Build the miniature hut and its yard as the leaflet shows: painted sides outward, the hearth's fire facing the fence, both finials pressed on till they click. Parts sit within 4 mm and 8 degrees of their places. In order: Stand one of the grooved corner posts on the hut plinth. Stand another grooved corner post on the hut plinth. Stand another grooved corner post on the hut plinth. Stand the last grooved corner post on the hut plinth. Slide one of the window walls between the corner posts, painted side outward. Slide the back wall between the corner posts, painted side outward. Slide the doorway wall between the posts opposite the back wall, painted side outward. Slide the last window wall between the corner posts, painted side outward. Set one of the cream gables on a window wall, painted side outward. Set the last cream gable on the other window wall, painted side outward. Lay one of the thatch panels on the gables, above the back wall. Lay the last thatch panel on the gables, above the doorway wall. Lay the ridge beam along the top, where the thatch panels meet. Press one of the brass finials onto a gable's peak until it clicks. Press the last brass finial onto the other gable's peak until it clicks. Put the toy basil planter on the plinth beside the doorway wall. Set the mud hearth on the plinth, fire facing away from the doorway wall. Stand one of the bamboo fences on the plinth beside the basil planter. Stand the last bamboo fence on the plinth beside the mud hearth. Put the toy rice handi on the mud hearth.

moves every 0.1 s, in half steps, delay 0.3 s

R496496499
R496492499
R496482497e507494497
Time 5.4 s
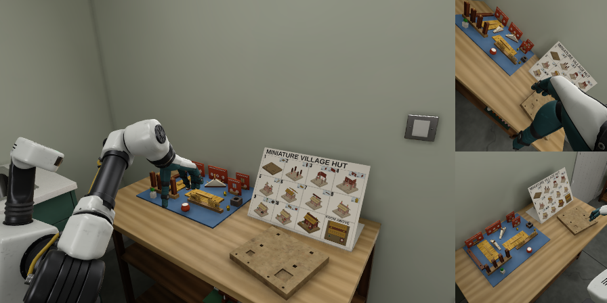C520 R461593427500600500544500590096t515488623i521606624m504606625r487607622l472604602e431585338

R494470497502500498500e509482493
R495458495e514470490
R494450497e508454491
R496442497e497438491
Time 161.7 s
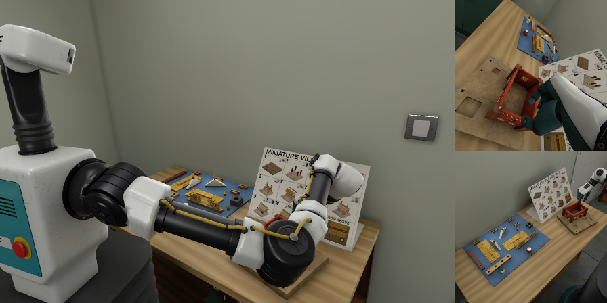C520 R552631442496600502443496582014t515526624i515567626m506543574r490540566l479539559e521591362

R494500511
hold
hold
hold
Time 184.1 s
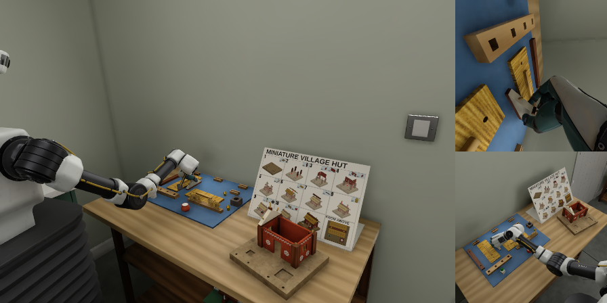C520 R447656584540571559417500556008t515531624i515564626m506543574r490540566l478539560e405620478

Rt501504498i501494498m500500499r500500499l501500499
Rt501507498i501492497m500500497r500500497l501500497
hold
Rt501509498i501493498m500500497r500500497
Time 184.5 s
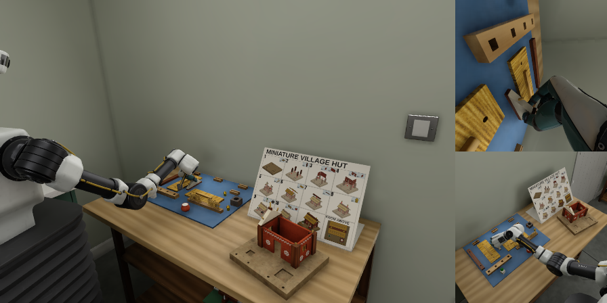C520 R447655584540571559417500556003t515533625i516560626m506543574r490540566l478539560e405620478

Rm500500497r500500497l500500498
Rm500500497l500500498
Ri501492498m500500497r500500497l500500498
R498486498m500500497r500501497l500501498
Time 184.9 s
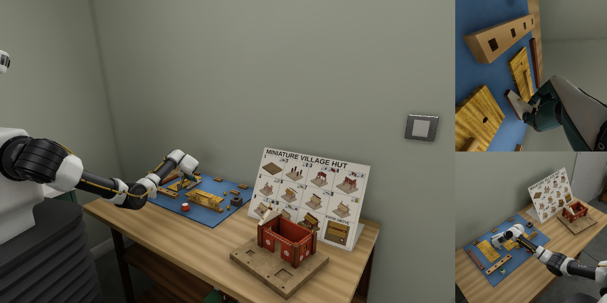C520 R447656585540571559417500556003t515533624i516558625m506543571r490540563l479539557e405620478

R501470494
R511450484m500500497l500501498
R525438464498500500500
R540432444m500501498r500501499
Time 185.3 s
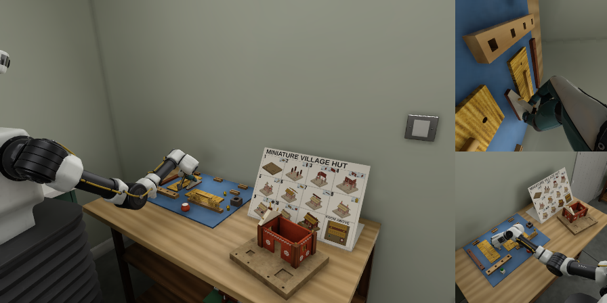C520 R446655584540571559417500556002t515534624i516558626m506544568r490540560l479540554e405620478

R553430430500500502500
R558432423500500502500
R561436419498502502500
R561440417
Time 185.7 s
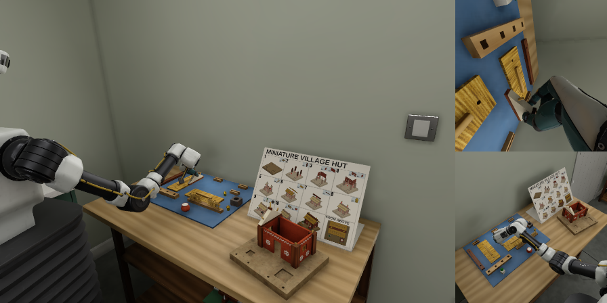C520 R451645578540571558417500556003t515534624i516558626m506544565r490541558l478541553e409621474

R563442418500502502500
R563444416
R564446414500500502500
R564448414498500502500
